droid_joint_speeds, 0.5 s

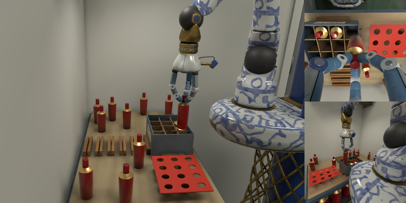R joints -57 3 -43 133 3 44 -49, 354 77 237, 1 1 -100, 51 86 1, 10, tips 0 -14 146, 11 7 146, -11 6 146. Torso joints 579. Base. Camera 583 880 485, -14 -94 -31, -99 14 4

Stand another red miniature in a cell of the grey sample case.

[0.01, -0.09, -0.01, 0.12, -0.08, -0.06, 0.03, 1.00, 0.000, 0.000, 0.000, 0.000, 0.000, 0.000, 0.000, 0.000, 0.000, 0.000, 0.000, 0.000, 0.000]
